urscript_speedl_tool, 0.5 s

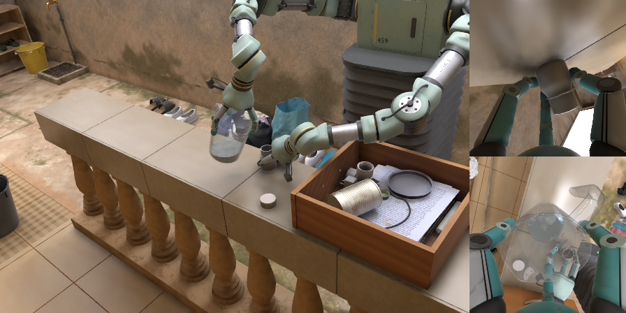R -88 642 1159, -31 93 22, 77 10 63, 109, tips 0 -63 147, 51 31 147, -55 33 147. L 26 809 1212, -42 64 65, -83 3 -56, 41, tips 0 46 147, 14 -16 150, -14 -14 150. Camera 842, -7 55 84, 99 12 0

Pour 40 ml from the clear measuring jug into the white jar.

speedl(in_tool([0.012, -0.016, 0.027, -0.26, -0.04, 1.21]), a=5) # right
rq_move(87) # right
set_thumb([0.000, 0.000, 0.000]) # right
set_index([0.000, 0.002, 0.002]) # right
set_middle([0.000, 0.000, 0.000]) # right
speedl(in_tool([0.000, 0.000, 0.000, 0.00, 0.00, 0.00]), a=5) # left
rq_move(208) # left
set_thumb([0.000, 0.000, 0.000]) # left
set_index([0.000, 0.000, 0.000]) # left
set_middle([0.000, 0.000, 0.000]) # left
